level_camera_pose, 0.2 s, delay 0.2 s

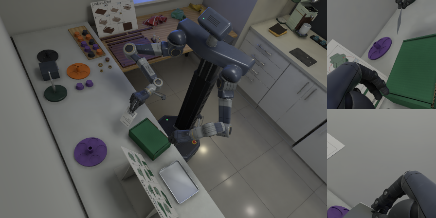R -4 1131 829, -49 67 -56, -44 -74 -50, 0, tips 15 38 124, 24 49 125, 6 50 123, -10 43 56, -22 42 51. L 259 1155 651, -17 98 1, 98 17 -2, 21, tips 15 -29 125, 24 -65 125, 6 -65 125, -10 -40 66, -21 -39 59. Base. Camera 1334, 13 79 60, 99 -16 0
R499783457451567444456426450000t500500500i500500500m500500500r500500500l500500500 L565789413483598501598517498021t500500500i500500500m500500500r500500500l500500500 B500500500

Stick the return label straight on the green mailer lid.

R500783457451567444456426450000t502508498i498494498m499495497 L565789412483598501598517498021r500500499 B487605473
